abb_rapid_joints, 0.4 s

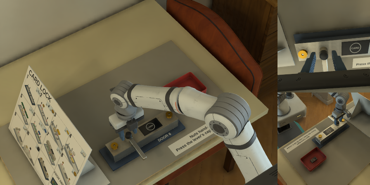R joints -29 26 93 0 61 23, 540 267 895, 0 -1 -100, 11 -99 1, 40. Torso joints 353. Camera -289 591 2261, 56 -25 -79, -45 -89 -3
MoveAbsJ [-29.2,25.9,93.5,-0.3,60.9,22.9], vmax, fine, tool0;
g_MoveTo 40.3;
Set_torso [353.3];

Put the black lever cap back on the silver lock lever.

MoveAbsJ [-30.0,20.7,90.3,-0.2,69.3,23.7], vmax, fine, tool0;
g_MoveTo 98.4;
